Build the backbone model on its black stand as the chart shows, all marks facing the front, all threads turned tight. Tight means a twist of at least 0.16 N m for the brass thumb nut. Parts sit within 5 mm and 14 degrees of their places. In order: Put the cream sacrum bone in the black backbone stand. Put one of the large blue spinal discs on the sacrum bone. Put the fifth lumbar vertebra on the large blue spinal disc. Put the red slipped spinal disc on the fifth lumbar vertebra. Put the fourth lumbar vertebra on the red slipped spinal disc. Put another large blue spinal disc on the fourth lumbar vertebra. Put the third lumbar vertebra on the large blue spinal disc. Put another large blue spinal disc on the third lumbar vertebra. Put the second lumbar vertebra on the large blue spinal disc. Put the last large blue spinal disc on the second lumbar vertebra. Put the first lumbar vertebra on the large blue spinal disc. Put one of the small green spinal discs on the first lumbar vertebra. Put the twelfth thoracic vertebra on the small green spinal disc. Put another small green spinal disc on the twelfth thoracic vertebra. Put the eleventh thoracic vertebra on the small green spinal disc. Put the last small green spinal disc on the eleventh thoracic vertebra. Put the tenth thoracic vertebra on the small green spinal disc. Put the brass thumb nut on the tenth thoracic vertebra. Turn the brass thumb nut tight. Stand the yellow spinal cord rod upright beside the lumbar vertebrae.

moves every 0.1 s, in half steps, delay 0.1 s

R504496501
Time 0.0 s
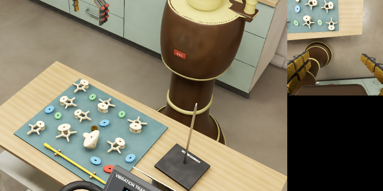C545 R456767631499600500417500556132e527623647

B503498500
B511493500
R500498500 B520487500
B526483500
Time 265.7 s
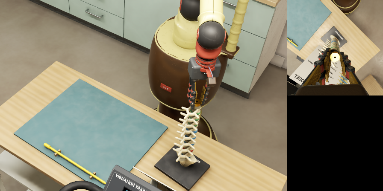C545 R559757504500600500598500518024e565664607

hold
R498498503500500500513
hold
hold
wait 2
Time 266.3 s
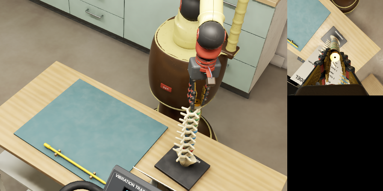C545 R559757504500600500598500517025e565664606

R501496503
hold
hold
R501496503500492500500
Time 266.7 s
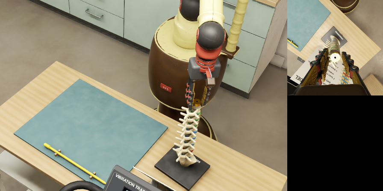C545 R559757504500600500598500518037e565664606

R498496503500454500500
R498496503500412500500
R499496504500388500500
R499496504501384498500
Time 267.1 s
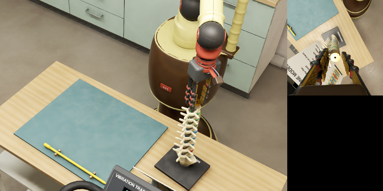C545 R559757504500600500578500563037e565664606

R499496504501382498500
R498496503501382498500
R499496502498382499500
R499496502498384499500
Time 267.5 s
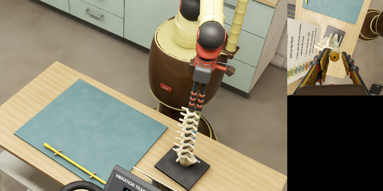C545 R559757504500600500517500599037e565664606

R498496503501384498500
R499498504501382498500
R499498502501382498500
R501496503500384500500
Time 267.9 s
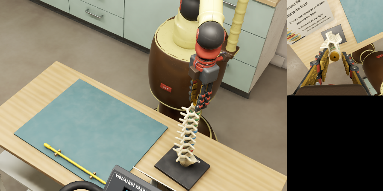C545 R559757504500600500439500579037e565664606

R501496503500384500500
R499496504500382500500
R498496503501382498500
R499496502501382498500
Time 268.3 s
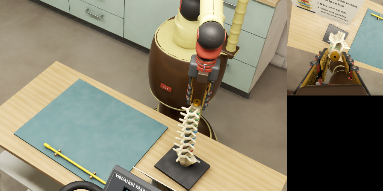C545 R559757504500600500400500509037e565664607

R501498503501384498500
R501498503500384500500
R499496504498382499500
R499494504498382499500
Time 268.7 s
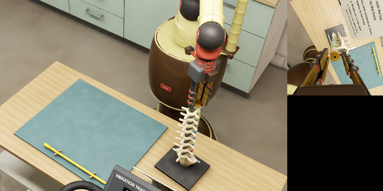C545 R559757504500600500425500434037e565664606

R499496504501384498500
R501496503501384498500
R501498503500382500500
R501496503500382500500
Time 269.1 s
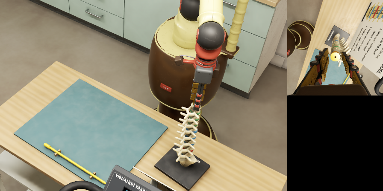C545 R559757504500600500498500400037e565664606

R499496504500382500500
R499496504501384498500
R499496504501384498500
R498496503499390497500
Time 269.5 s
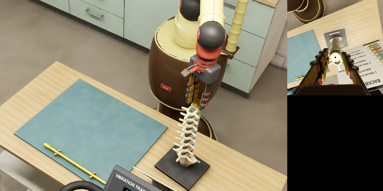C545 R559757504500600501572501430037e565664606

R498496503498428499500
R499496504500470500500
hold
R501496503500500500477
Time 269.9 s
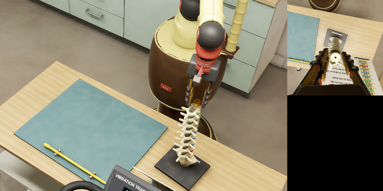C545 R559757504500600501594500467037e565664606

hold
hold
hold
hold
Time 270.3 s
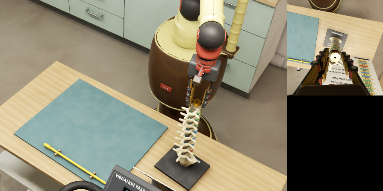C545 R559757504500600500594500466032e565664606

hold
hold
hold
R498496503500508500500
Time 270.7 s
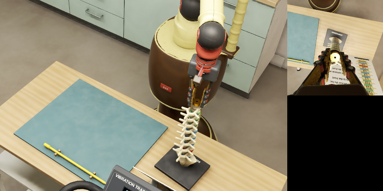C545 R559757504500600500594500466025e565664606

R498496503500546500500
R498498503499588502500
R499498504499612502500
R499498504499618502500
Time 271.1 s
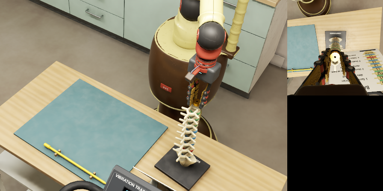C545 R559757504500600500566500425024e565664606

R499498504499618502500
R499498504499618502500
R499498504499618502500
R499498504500618500500
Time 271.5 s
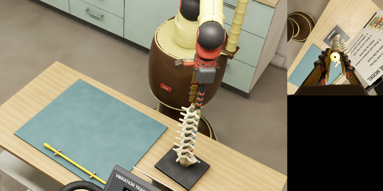C545 R559757504500600500500500400024e565664607

R499498504500618500500
R499498504500616500500
R499498504499616502500
R499498504499618502500
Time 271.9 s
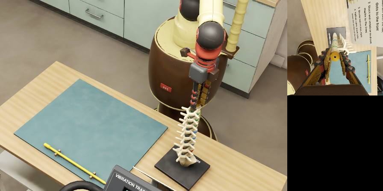C545 R559757504501600500427500432024e565664606

R498498503499618502500
R498498503499618502500
R498498503499618502500
R498498503499618502500
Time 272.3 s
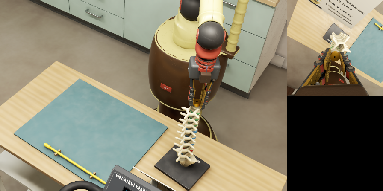C545 R559757504500600500400500507024e565664606

R498498503499616502500
R498498503501616503500
R497498505501618503500
R497498505501618503500
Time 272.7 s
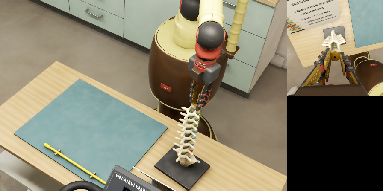C545 R559757504501600500437500578024e565664606

R498498506501618503500
R498498506501618503500
R498498506501618503500
R498498506501616503500
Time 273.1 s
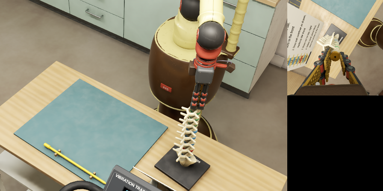C545 R559757504500600500515500599024e565664607

R498498506501616503500
R498498506501618503500
R498498506499618502500
R498498506499610502500
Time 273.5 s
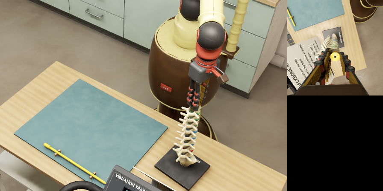C545 R559757504500600500583500556024e565664607

R498498506500572500500
hold
hold
R498498506502500501500
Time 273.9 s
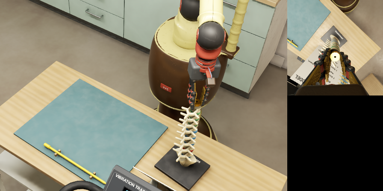C545 R559757504500600500598500518024e565664607

hold
hold
R498498506500498500513
hold
hold
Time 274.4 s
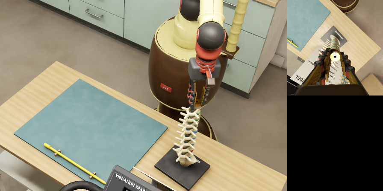C545 R559757504500600500598500517024e565664607

hold
hold
hold
hold
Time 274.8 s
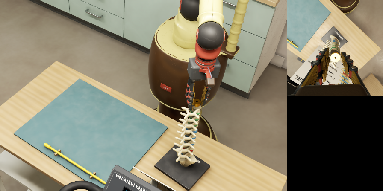C545 R559757504500600500598500518037e565664607

hold
R501496503500476500500
R499496504500432500500
R499496504500398500500
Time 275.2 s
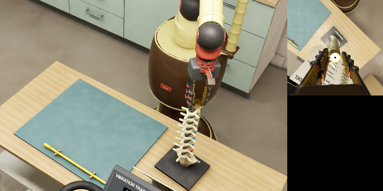C545 R559758504500600500596500529037e565664606

R499496504500384500500
R498496503501382498500
R498496503501382498500
R498496503501384498500
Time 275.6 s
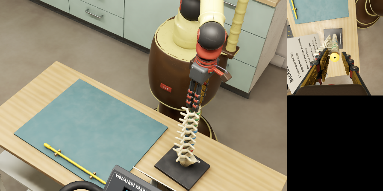C545 R559757504500600500555500584037e565664606

R501496503498384499500
R501496503498382499500
R499496504501382498500
R498498503501382498500
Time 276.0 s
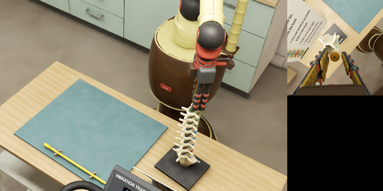C545 R559757504500600499476501597037e565664607

R499498502500384500500
R499496502500384500500
R501496503500382500500
R499496504501382498500
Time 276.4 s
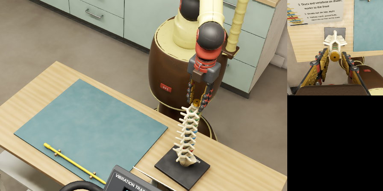C545 R559758504500600500413500549037e565664607

R499496504501382498500
R499496502500384500500
R499496502500384500500
R501496503500384500500
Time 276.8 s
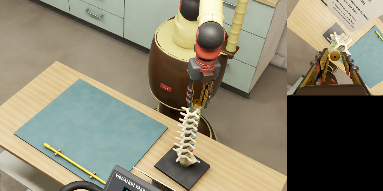C545 R559758504500600500409500459037e565664606

R501496503501382498500
R499496504501382498500
R499496504501382498500
R499496504498384499500
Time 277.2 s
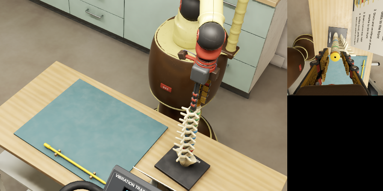C545 R559757504500600500458501409037e565664606

R501496503498384499500
R499496504500382500500
R499498504501382498500
R501498503501382498500
